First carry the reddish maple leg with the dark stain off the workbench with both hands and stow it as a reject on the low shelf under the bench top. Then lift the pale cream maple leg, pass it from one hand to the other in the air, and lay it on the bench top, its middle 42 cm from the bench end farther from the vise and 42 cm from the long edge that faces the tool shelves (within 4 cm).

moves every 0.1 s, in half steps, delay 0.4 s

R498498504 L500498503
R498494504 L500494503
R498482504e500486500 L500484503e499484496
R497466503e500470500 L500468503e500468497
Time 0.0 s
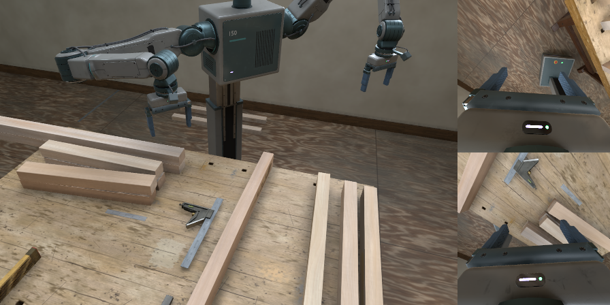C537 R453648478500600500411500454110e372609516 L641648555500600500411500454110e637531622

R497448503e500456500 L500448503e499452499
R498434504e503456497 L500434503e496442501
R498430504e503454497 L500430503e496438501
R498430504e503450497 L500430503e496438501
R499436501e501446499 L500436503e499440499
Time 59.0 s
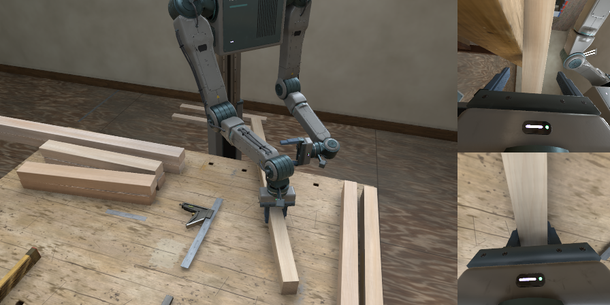C537 R538716447500600496400500495043e492663527 L550711531401500483500400500100e566677616

R484494595518512500500
R487492572
R487494552513506499533
hold
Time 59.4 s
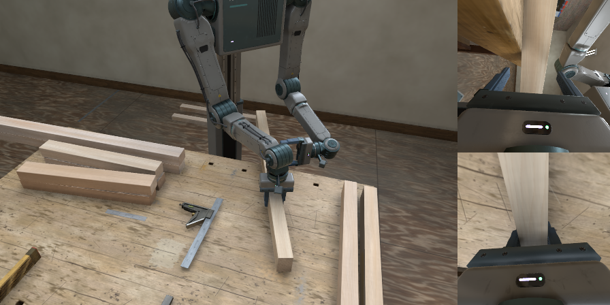C537 R538716465500600504400500499043e493668540 L551711531401500483500400500100e566677616

hold
hold
hold
hold
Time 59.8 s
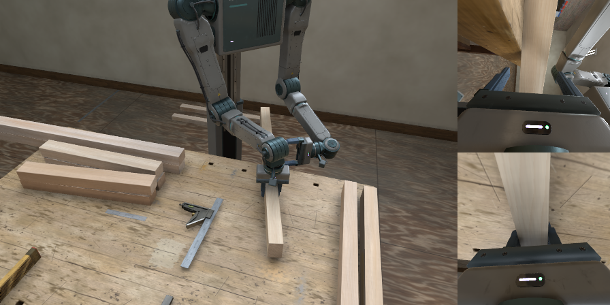C537 R536715475500600509400500504043e492670549 L550711532401500483500400500100e567677616

R497498500
R497486497500500500500
R499470493497500500500
R498442480493500498500
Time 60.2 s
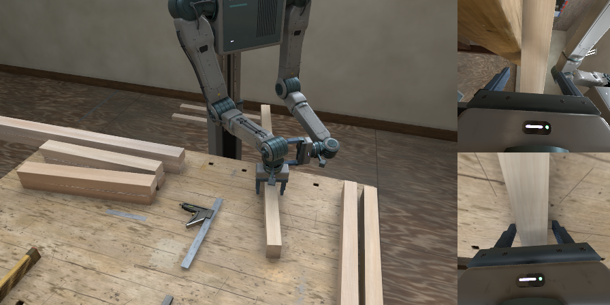C537 R536715477500599512400500504076e492670549 L550711532401500483500400500100e567677616

R499416466486500496500
R500396446478500496500
R501384432472498496500
R505378422468498497500
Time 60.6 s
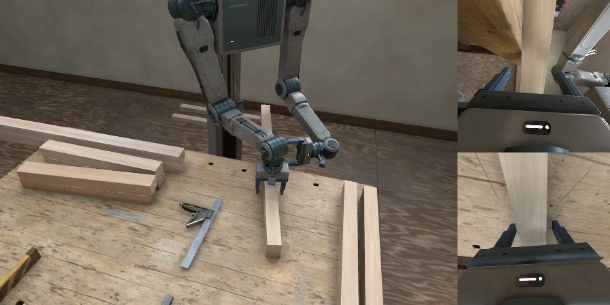C537 R536713476500599511400500504076e492670549 L551711532401500483500400500100e567677616

R510376418466498495500
R515376419466498495500
R521376422466498495500
R529376428469498496500
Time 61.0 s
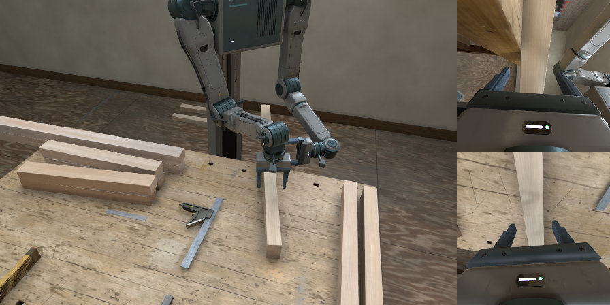C537 R536698468502600500400502504076e494669545 L551711532401500483500400500100e567677616

R536380435472498496500
R539392448479498498500
R537408461485498498500
R530432476
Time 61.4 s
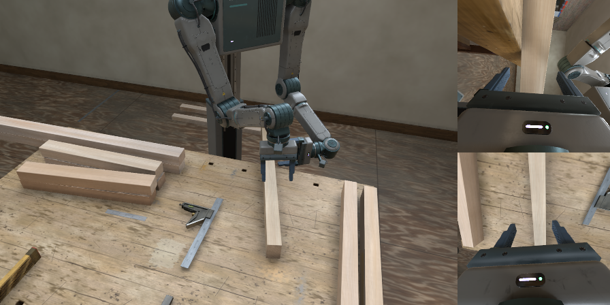C537 R538679455505598482400505502076e498665538 L551711532401500483500400500100e567677616

R522452486
R510472493497500500500
hold
R500494500499500499500
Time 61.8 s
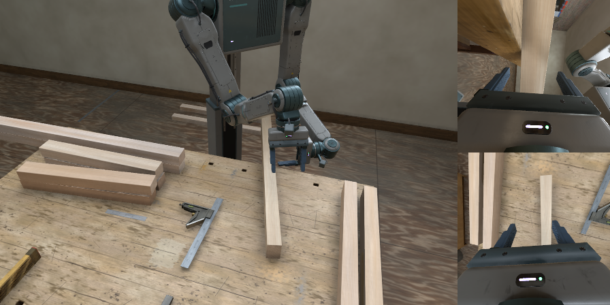C537 R544663446506596471400507500076e505659531 L551711532401500483500400500100e567677616

R499496501
hold
hold
hold
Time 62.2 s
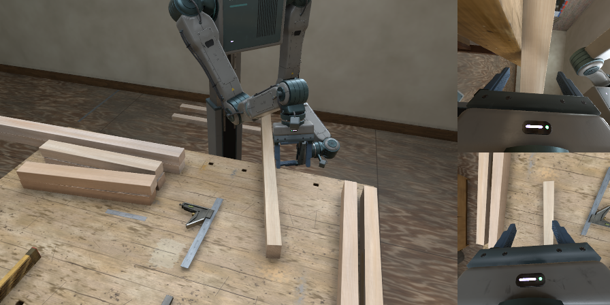C537 R547658445506595470400507500076e509656529 L551711532401500483500400500100e567677616

hold
hold
R497498503
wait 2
L487498498
L473496494
L447496489
L428496487
L417496486
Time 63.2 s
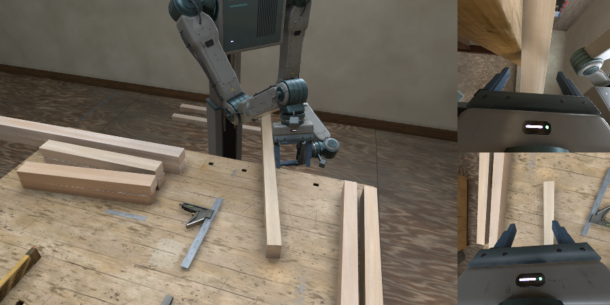C537 R546658445507595469400507500076e508656529 L551711532401500483500400500100e567677616

L420498489
L435498491
L456498494
L475498496
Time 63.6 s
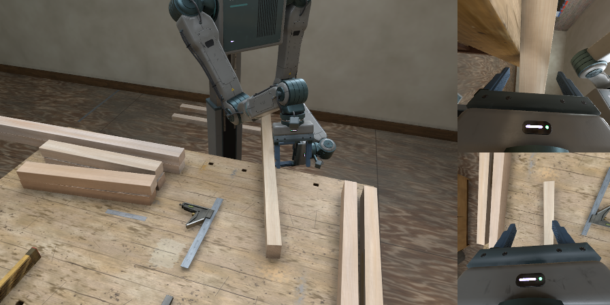C537 R547658445507595469400507500076e508656529 L545711530401500483500400500100e562677615

hold
hold
L497498503500502500460
L500498503500502500460
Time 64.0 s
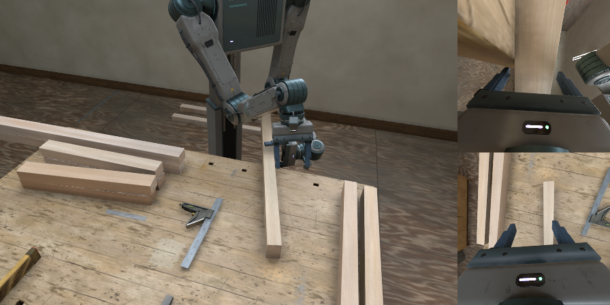C537 R546658445507595469400508500076e508656529 L534711528401500483500400500100e554676614

L500498503500500500460
R499498501 L500498503500500500460
L500498503500500500460
L499496501500500500490
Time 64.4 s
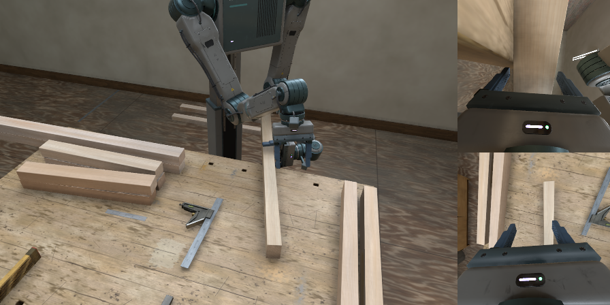C537 R546658445507595469400507500076e508656529 L532711528401500483500400500099e552676614

L499496501500500500490
L499496501500500500490
hold
L501492501499500501500
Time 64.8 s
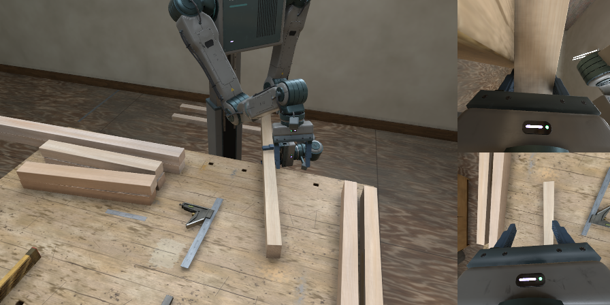C537 R546658445507595469400507500076e508656529 L532711528401500483500400500064e552676614

L506486500496500501500
L511474498493502501500
L517460495489504502500
L525442486480504505500
L531426477470506506500
L536416459466506507500
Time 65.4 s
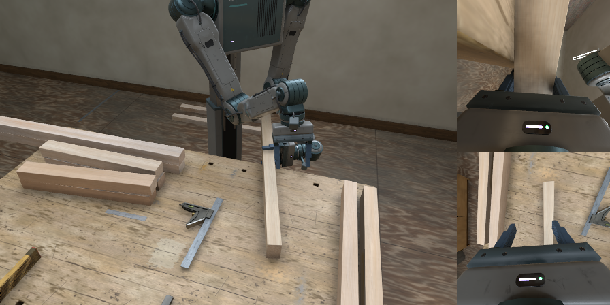C537 R546658445507595469400507500076e508656529 L532711528401500483500400500064e552676614

L538414444469504507500
L535422425476502506500
L531430412481500506500
L526438404484500503500
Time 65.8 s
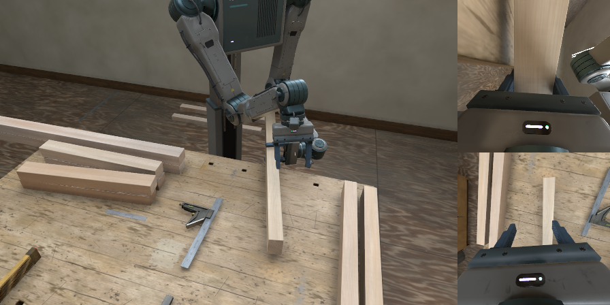C537 R546658445507595469400507500076e508656529 L536705526401498486502400504064e555676612

L522444399
L517448396490498501500
L512452394493496498500
L508454393497494497500
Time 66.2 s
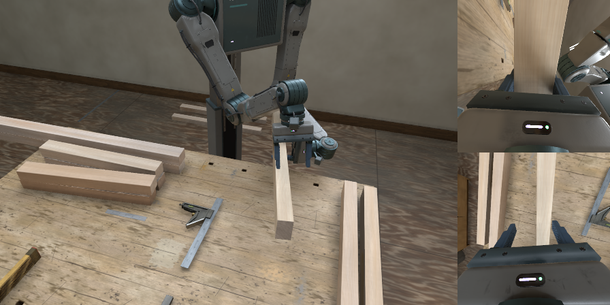C537 R546658445507595469400507500076e508656529 L542694516401493489505401516064e560675602

L505456393500492494500
L500456390502492493500
L497458389506490492500
L493460388506490492500
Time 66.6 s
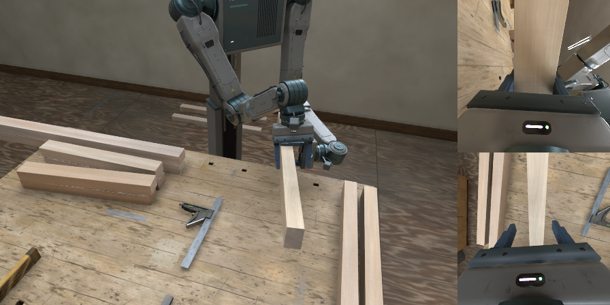C537 R546658444507595470400507500076e508656529 L545687499401492489506402518064e565671587

L490462390508490490500
L487464396506490489500
R498496504500500500504 L486466404506490489500
R501502504 L488470419505492490500
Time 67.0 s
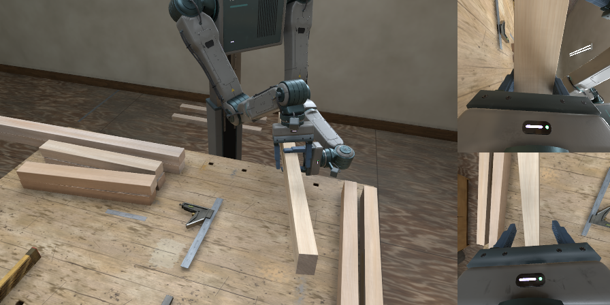C537 R546658444507595470400507500076e508656529 L546682481401497485501401514064e569664573

R504508504501498499500 L489472434503492492500
R506512503503496497500 L492476453500494494500
R506512503 L494480470499496496500
L498484486
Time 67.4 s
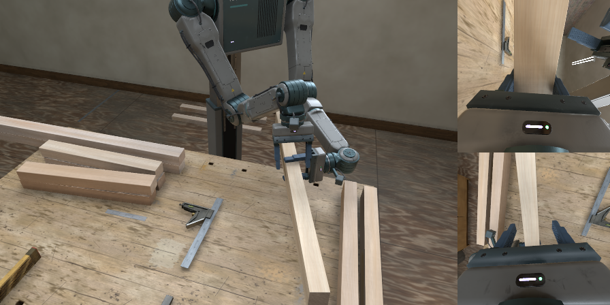C537 R546658444507595470400507500076e508656529 L544678464402503480495400505064e571655560

hold
hold
L500488506492500500500
R500496506
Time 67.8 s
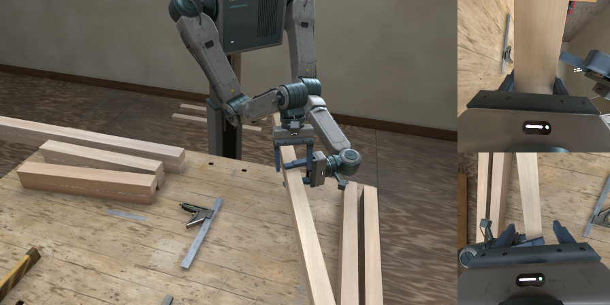C537 R547661444508595471400508499080e507657529 L543675454403509477491400499064e573648552

L498490507490500501500
hold
R500494506
R500494506
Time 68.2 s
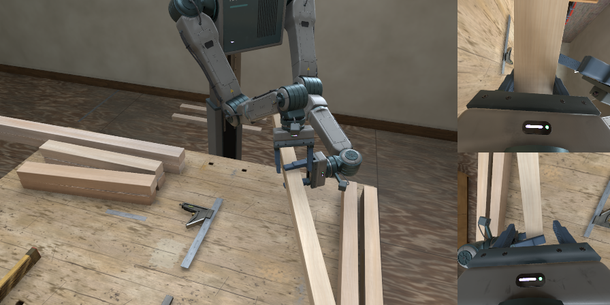C537 R547661444509595471400509498080e507657529 L543675453403509477491400499064e573647551

hold
hold
L500486508
R500492508 L499484511
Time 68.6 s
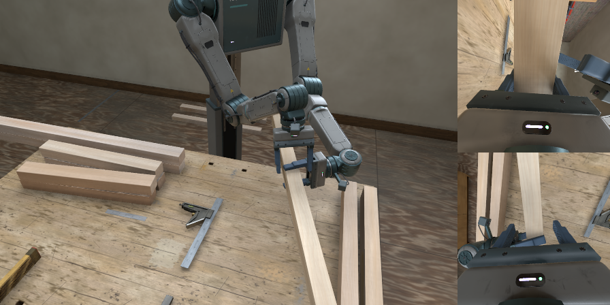C537 R548662444509595471400509499080e507657529 L542675453403508477491400501064e573647552

hold
hold
R500494508
hold
hold
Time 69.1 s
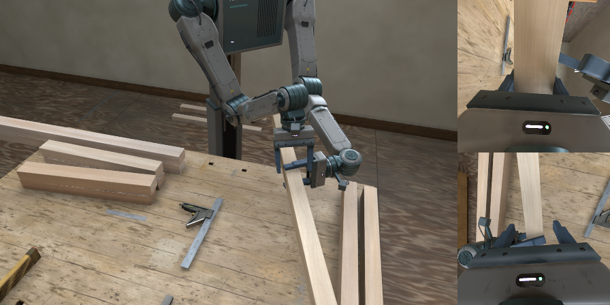C537 R548661444509595471400509498080e507657529 L543675453403508477491400500064e573648552

hold
R500500500504500499500 L498488507
R502508496510498499500
R503526489516498499500 L498488507
R505544485516498499500
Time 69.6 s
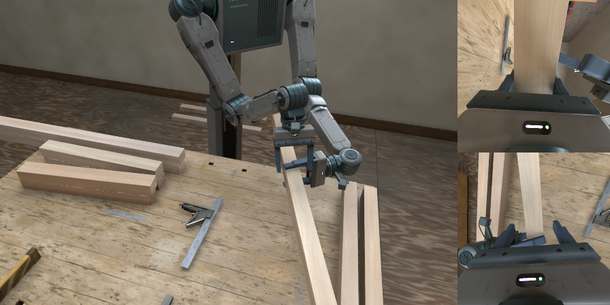C537 R548661444509595471400509498080e508657529 L543675454403508477491400500064e573648552

R505558485513500499500
R506564486508500500500
R506560492
R506554495
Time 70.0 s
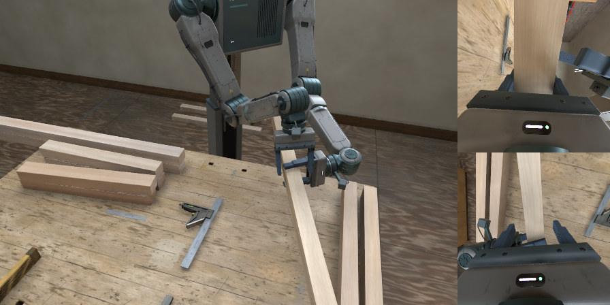C537 R548664443509597477400509498080e507656526 L542675454403508477491400501064e573648553

R503540497
R501528499
hold
hold
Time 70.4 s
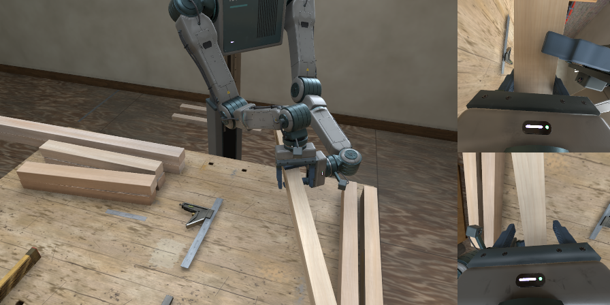C537 R549674440509598482400509499080e504656523 L542675453403508477491400500064e573648552

hold
R500496506499500499460
R500494506499500499460
R498494507500500500460
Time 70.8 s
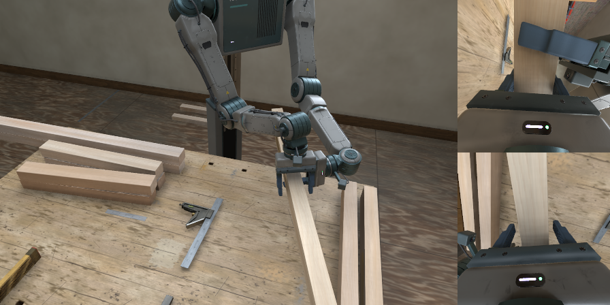C537 R550679439509598482400509499080e503657524 L542675454403508477491400501064e573648553

hold
R500494506500500500460
R503494506499500499460
R501494504499500499490
R500494506500500500490
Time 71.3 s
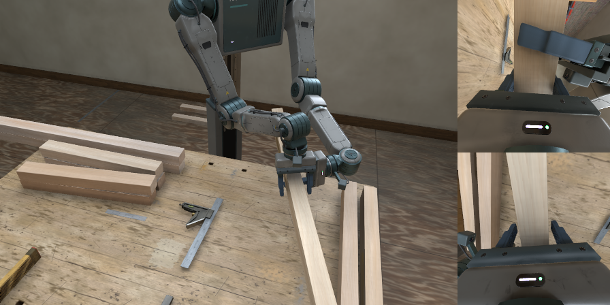C537 R550679439509598481400509499061e502657524 L542675454403508477491400501064e573648552

R500494506500500500490
hold
hold
hold
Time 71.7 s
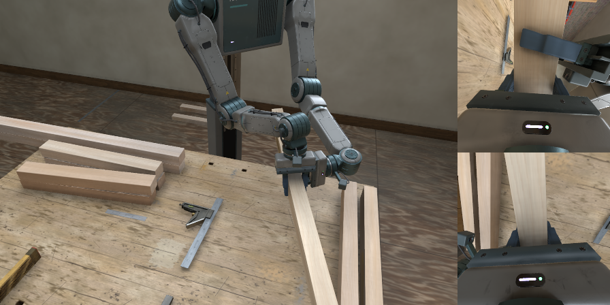C537 R550680439509598482400509498043e502657524 L543675454403509477491400500064e573648553

hold
hold
hold
L498494507499500499540
hold
hold
L497492506
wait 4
